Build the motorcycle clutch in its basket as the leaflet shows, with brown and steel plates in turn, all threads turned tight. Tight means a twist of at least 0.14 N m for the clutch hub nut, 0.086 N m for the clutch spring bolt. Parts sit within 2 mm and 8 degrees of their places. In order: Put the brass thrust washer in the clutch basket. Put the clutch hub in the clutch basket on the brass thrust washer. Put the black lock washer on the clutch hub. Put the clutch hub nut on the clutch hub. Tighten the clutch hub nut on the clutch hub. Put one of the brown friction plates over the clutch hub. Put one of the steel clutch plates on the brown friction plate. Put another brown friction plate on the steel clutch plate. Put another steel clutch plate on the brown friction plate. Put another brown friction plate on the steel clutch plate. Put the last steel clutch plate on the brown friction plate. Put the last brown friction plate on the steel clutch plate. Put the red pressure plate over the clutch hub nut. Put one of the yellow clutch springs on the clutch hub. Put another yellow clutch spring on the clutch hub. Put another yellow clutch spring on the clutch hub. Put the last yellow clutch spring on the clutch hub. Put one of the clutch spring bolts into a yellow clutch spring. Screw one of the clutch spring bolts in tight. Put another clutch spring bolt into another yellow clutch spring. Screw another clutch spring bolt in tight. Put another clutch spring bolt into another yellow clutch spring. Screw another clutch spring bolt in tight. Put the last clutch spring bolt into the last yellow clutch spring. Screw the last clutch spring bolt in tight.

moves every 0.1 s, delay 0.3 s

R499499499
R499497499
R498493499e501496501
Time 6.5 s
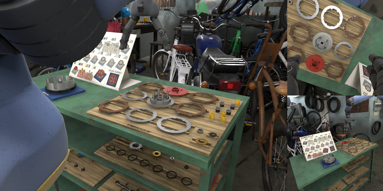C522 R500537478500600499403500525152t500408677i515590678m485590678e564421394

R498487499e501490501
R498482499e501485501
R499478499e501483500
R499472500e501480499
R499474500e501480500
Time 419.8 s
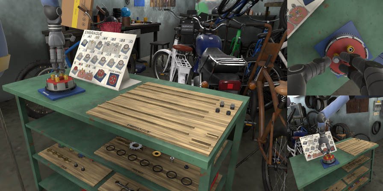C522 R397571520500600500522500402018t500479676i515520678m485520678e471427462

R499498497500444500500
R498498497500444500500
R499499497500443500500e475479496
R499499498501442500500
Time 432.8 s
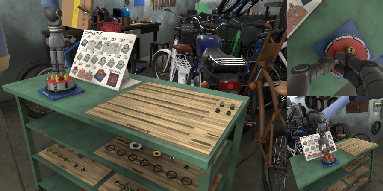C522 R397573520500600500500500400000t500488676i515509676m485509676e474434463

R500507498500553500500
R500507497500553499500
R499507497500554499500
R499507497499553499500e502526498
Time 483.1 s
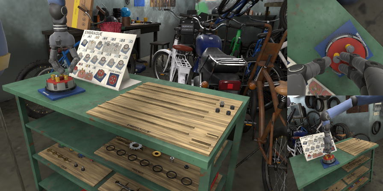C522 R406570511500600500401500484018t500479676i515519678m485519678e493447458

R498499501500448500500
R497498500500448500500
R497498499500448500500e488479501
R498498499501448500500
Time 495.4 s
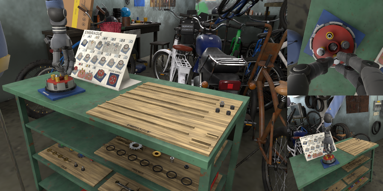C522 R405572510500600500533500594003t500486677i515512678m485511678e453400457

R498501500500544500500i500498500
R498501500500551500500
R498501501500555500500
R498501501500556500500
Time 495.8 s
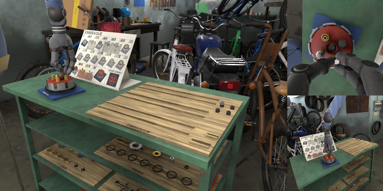C522 R404572510500600500557500582000t500488676i515510677m485510677e458403458

R499501501500556500500t500506497i500498499m500497499
R499502501500555500500
R500502501500555500500t500508497i500496499m500496499e519529503
R500501501500556500500
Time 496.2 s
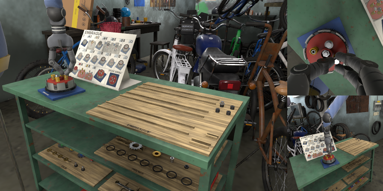C522 R404572511500600500598500518000t500488676i515509677m485510677e468412460

R500502501500556501500
R501502501501556500500e516529501
R501502500500556500500
R501502500500554500500
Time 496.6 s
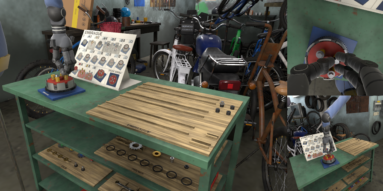C522 R404572512500600500582500442000t500488676i515509677m485509677e477422460

R502502499500554500500e515527499
R502502499500554500500
R501502499500553500500e510525499
R501502498501553500500
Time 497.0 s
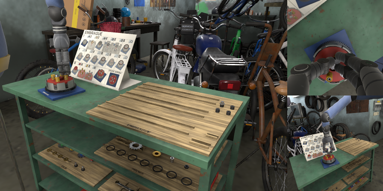C522 R405572512500600500517500401000t500488676i515509677m485509677e484433460

R501502498501553500500
R501503498500553500500e507523499
R501503498500553500500
R500503497500553500500
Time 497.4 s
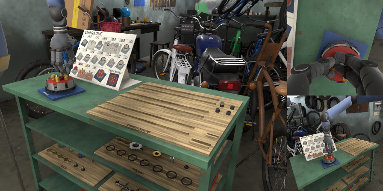C522 R405572512500600500444500417000t500488676i515509677m485509677e489441459

R500503497500552500500
R500503497500552500500e504521498
R499503497500551499500
R499503497500551499500
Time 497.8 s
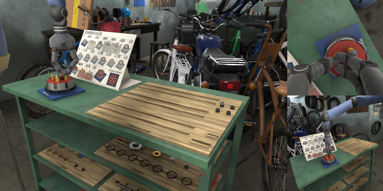C522 R406572512499600500402499478000t500488676i515509677m485509677e493450458

R499503497500551500500e500520499
R499503498500551500500
R498503498500551500500
R498503498500551500500e499519498
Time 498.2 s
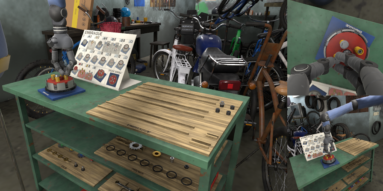C522 R406572511500600500413500549000t500488676i515509677m485509677e495458457

R498503498499551500500
R498503499499551500500
R498503499500549500500e497515499
R498503499500533499500
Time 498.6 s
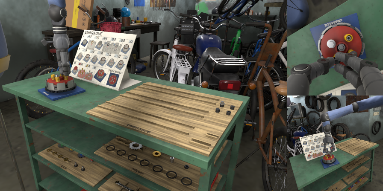C522 R405572510499600501468499595000t500488676i515509677m485509677e496464456

hold
hold
hold
Rt500506497i500498499m500497499
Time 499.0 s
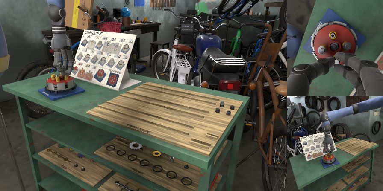C522 R405572510500600500523500597000t500488676i515509677m485509677e495469456

R500502498t500501499i500502500m500502500e499497501
Rt500494500i500508501m500508501e500494501
R500502499t500491500i500510501m500510501
Rt500491501i500511502m500511502
Ri500511503
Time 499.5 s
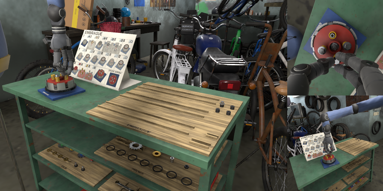C522 R405572510500600500523500597000t500488676i515510677m485510677e495468456

Rt500499500i500507502m500502500
Ri500501500
R498497499i500498500
R498495499e499493501
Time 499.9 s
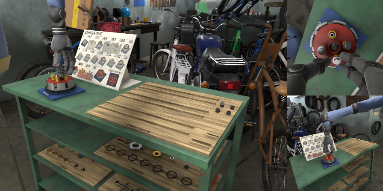C522 R405573510500600500524500597019t500479677i515521678m485520678e495467456

R499493499500492500500e500492501
R500493499500476500500e502494500
R501496499500461500500e502494500
R501498500500453500500e499489502
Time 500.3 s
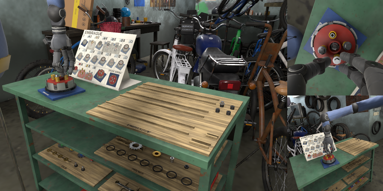C522 R405572510500600500523500597018t500479676i515520678m485520678e495466456

R500499500500451500500
R500499500500450499500
R500498501500449499500
R500498501500449500500e496483503
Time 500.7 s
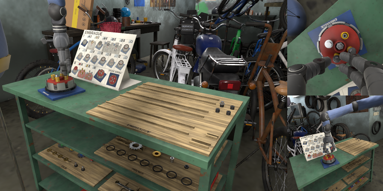C522 R406571510500600500467500594018t500479676i515520678m485520678e495462457

R500499500500449500500
R500498501500450500500
R499499501500450499500
R499499501500450499500e492482504
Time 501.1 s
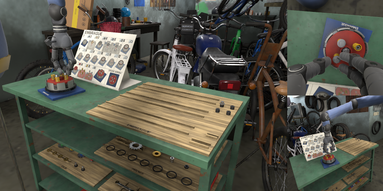C522 R406571511500600500412500547018t500479676i515520678m485520678e494456458

R498498501500450500500
R498498501500449500500
R498498501500448500500
R498499500500448499500e488481503
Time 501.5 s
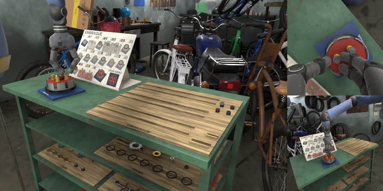C522 R406571511500600500403500476018t500479676i515520678m485520678e492448459

R498498501500448499500
R497498500500448500500e487478502
R497499499500447500500
R498498499500447500500
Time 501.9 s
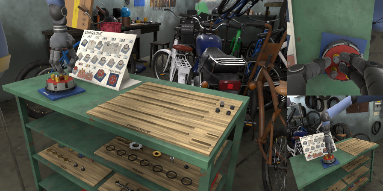C522 R406571512500600500445500416018t500479676i515520678m485520678e489440459

R498498499500447500500
R497499499500447500500e484479501
R497499498500447500500
R497498498501446500500
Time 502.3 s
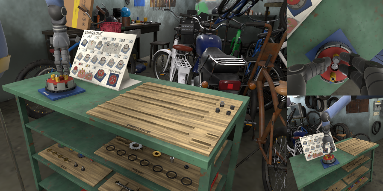C522 R405571512500600500519500402018t500479676i515520678m485520678e484430460

R498498498500445500500
R499498498500445500500e479478499
R498498498500445500500
R499499497500445500500
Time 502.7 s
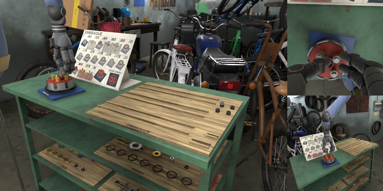C522 R404571512500600500583500444018t500479676i515520678m485520678e477421460

R499499497500445500500
R500500498501445500500
R500502498501445500500
R500503498500447499500e471485498
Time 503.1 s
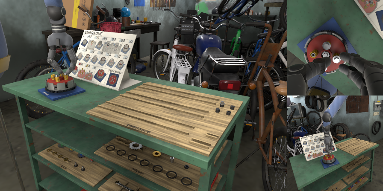C522 R404571511500600500598500520018t500479676i515520678m485520678e468411459

R500502498500449499500
R500501499500458500500e482494499
R500500499500477500500
hold
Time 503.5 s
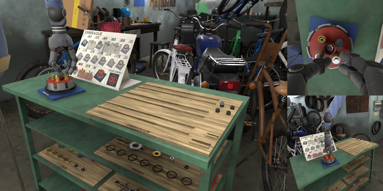C522 R404572510500600500555500584018t500479676i515520678m485520678e458403458

R500499499
hold
hold
Rt500502500i500497499m500498500
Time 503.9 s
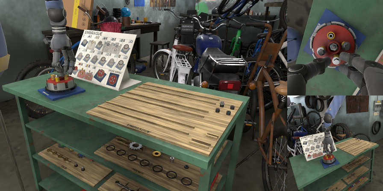C522 R405573510500600500528500596018t500479676i515520678m485520678e453400457

Rt500504500i500494499m500496500
Rt500504500i500494500
Rt500504500m500496500
Rt500504500i500496500m500496500
Rt500504500i500501500m500496500
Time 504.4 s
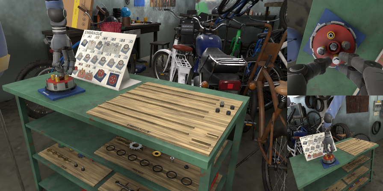C522 R405573510500600500528500596012t500482676i515516678m485517678e453400457

Rt500499500m500496500
Rm500496500
Rm500495500
Rm500495500
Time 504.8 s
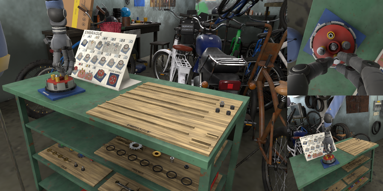C522 R405573510500600500528500596006t500485677i515515678m485513678e453400457

Rt500503499i500497499m500499499
Rt500506498i500495498m500498498
R498500499500501500500m500498498
R497500499500514500500e525522506
R497500499500531500500e546539509
R498501500500545501500
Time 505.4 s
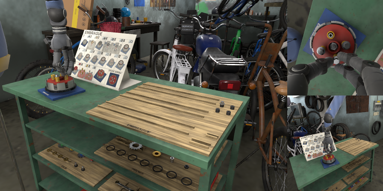C522 R405573510500600500529500596003t500486676i515513677m485510677e453400457

R498501500500552501500i500499500
R498501500500556500500m500498500
R498501501500556500500
R498502501500556500500t500504499i500499500m500497499
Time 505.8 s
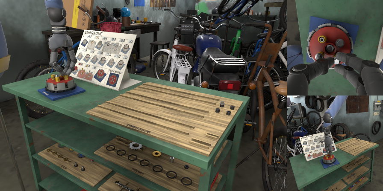C522 R404573510500600500569500572001t500487676i515511676m485509677e466410459

R499502501500556500500i500498499m500496499
R500502501500556500500t500505498i500497499
R500502501500555501500e514527501
R500502501500554501500m500496499
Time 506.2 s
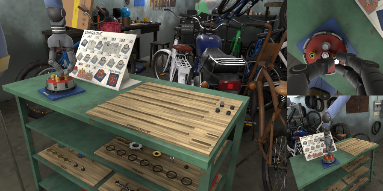C522 R404572511500600500600500500000t500487676i515511677m485509677e476420460

R501502501500554500500
R501502501500553500500t500505498
R501502500500549500500
R502502500500546500500e507517499
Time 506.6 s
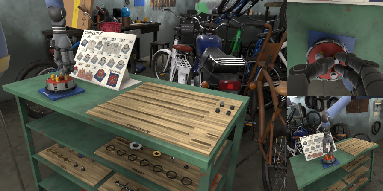C522 R404572512500600500571500429000t500487676i515510676m485509677e483430460

R502502500500546500500e502511500
R502502499501549499500
R502502499501552499500
R502503498500554500500t500505498
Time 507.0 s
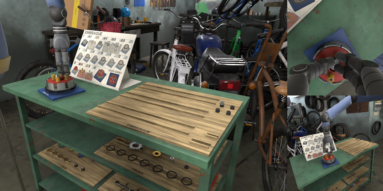C522 R405572512499600499509500400000t500487676i515510676m485508677e487439460

R502502498500553500500e507524498
R502502498500553500500
R501503497500552499500
R501503497500552499500e503521498
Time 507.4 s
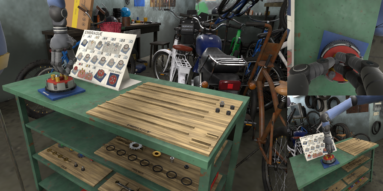C522 R405572512499600500439499421000t500488675i515510676m485508677e491446459

R501503497500551500500
R501503497500551500500
R500503497499551500500e501520498
R499503497499551499500
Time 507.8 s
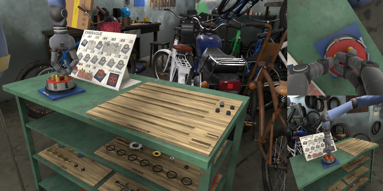C522 R406572512500600500401500483000t500488675i515510676m485508677e494454458

R499503497499551499500
R499503497500551500500e500518498
R499503497500552500500
R498503498499552500500
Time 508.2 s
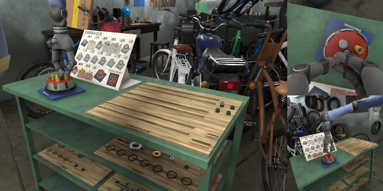C522 R406572511500600500416500554000t500488675i515510676m485508677e495461457

R498503498499551500500
R498503498500550500500e496512500
R498503499500545500500e498505500
R499503499499527500500
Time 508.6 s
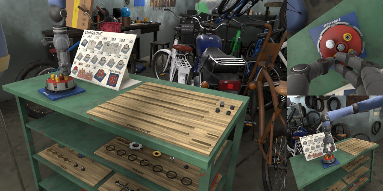C522 R405572510499600500474500597000t500488675i515510676m485508676e496468456

R499503499499510500500
hold
hold
hold
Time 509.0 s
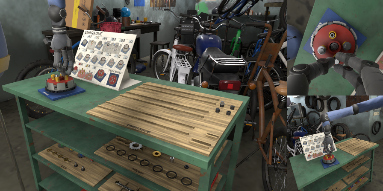C522 R405573510500600500524500597000t500488675i515510676m485507676e495470456

R500502498t500501499i500501500m500501500e499497501
Rt500495500i500506501m500508501e500494501
Rt500492501i500509502m500512502
Rt500492501i500510502m500512502
Rt500495501i500510503m500510502
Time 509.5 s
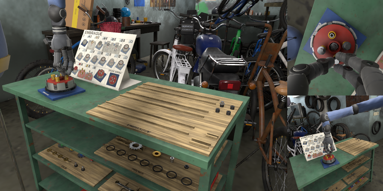C522 R405573510500600500525500597000t500488675i515510676m485507676e495469456

R499499499i500506502m500504501
R498496499i500502500m500501500e497494502
R498493499500496499500i500499500m500499500
R499493499500481499500i500498499
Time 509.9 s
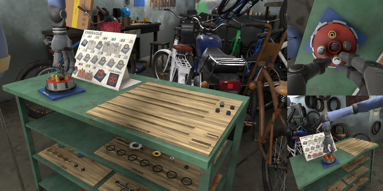C522 R405573510500600500524500597017t500479676i515519678m485519678e495468456

R500495499500465500500m500499500
R501497500500455500500
R501498500500451500500
R500498500500449500500
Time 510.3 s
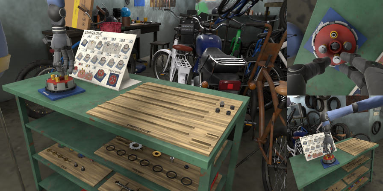C522 R405572510500600500514500599019t500479676i515521678m485520678e495465457

R500499500500449500500
R500499501500449499500e498485501
R500498501500449499500
R499498501500450500500
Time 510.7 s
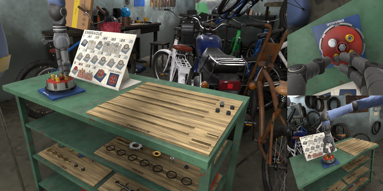C522 R406571510500600500448500585018t500479676i515520678m485520678e495460457

R500499501500450500500e496483502
R500499501500449500500
R499499501500449499500
R498499501500450499500
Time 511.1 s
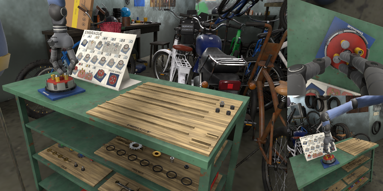C522 R406571511500600500404500528018t500479676i515520678m485520678e494454458

R497498501500449500500e492481502
R498498500500448500500
R498498500500447500500
R498496501500448500500e490479502
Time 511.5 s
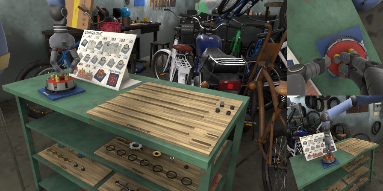C522 R406571512500600500410500456018t500479676i515520678m485520678e491446459

R497499500500447500500e488479502
R497499499500447500500
R497500499500447499500
R497498499501447500500
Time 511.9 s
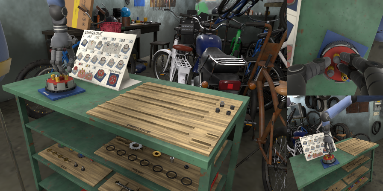C522 R406571512500600500466500406018t500479676i515520678m485520678e488437460

R497498498501447500500e484478501
R499498498500447500500
R498498498500446500500
R498499498500445500500
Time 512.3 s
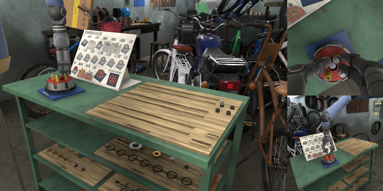C522 R404571512500600500541500409018t500479676i515520678m485520678e482428460

R498499498500444500500e477477499
R498499497500444499500
R499498497501445499500
R500499497500445500500
